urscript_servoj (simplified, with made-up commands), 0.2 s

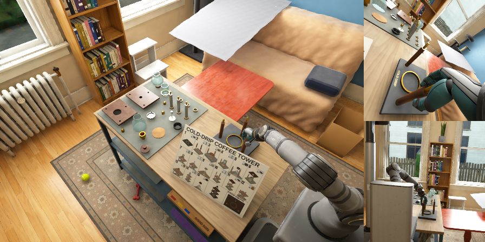R joints -43 44 -64 116 -103 -21 143, 507 -118 150, -1 1 -100, 83 -55 -1, 31, tips 13 18 104, 18 61 106, 3 61 106. Torso joints 586. Base. Camera 284 579 1063, 46 -47 -75, -72 -70 -1
servoj([-0.7565, 0.7701, -1.1245, 2.0330, -1.7912, -0.3598, 2.4894])
rq_move(157)
set_thumb([0.013, 0.018, 0.104])
set_index([0.018, 0.061, 0.106])
set_middle([0.003, 0.061, 0.106])
set_torso([0.586])
set_base([0.000, 0.000, 0.0000])

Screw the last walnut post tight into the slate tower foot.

servoj([-0.3787, 0.5636, -0.8220, 2.0152, -1.6048, -0.4833, 1.6535])
rq_move(158)
set_thumb([0.013, 0.018, 0.105])
set_index([0.018, 0.062, 0.105])
set_base([0.000, 0.000, -0.0001])
